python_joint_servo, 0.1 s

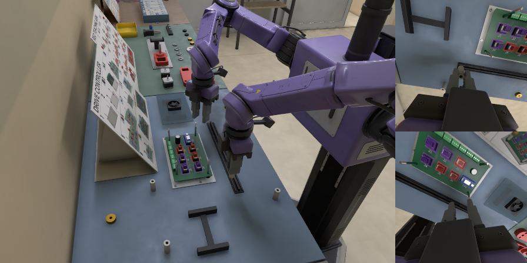R joints 118 49 69 117 -43 -99 59, 436 -163 120, 1 0 -100, 58 -82 0, 30. L joints 143 17 43 113 -25 -67 72, 422 71 111, -1 0 -100, -10 -99 0, 15. Torso joints 656. Base. Camera 707 562 696, -26 -72 -64, -95 32 3
right.servo_j([2.062, 0.862, 1.206, 2.045, -0.755, -1.736, 1.025])
right.gripper.move(0.030)
left.servo_j([2.503, 0.288, 0.754, 1.967, -0.440, -1.161, 1.248])
left.gripper.move(0.015)
torso.move(0.656)
base.move(0.000, 0.000, 0.000)

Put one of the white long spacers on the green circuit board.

right.servo_j([2.196, 0.865, 1.110, 2.122, -0.699, -1.688, 1.536])
left.servo_j([2.417, 0.141, 0.831, 1.732, -0.345, -1.251, 1.261])
left.gripper.move(0.000)
